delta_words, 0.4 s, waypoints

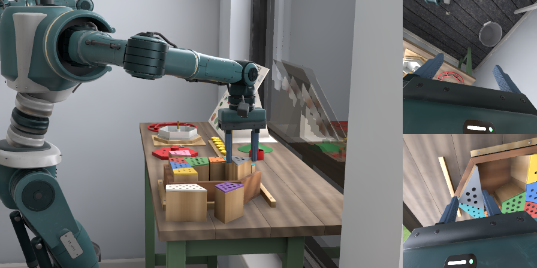R 105 358 1485, 2 100 -1, -98 1 -20, 53. L -427 200 2281, 0 100 0, -50 0 87, 110. Base. Camera 1305, 0 20 98, 100 -1 0

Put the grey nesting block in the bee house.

R right 1 down 10 tipaway 0 open 15 L right 0 B500500500
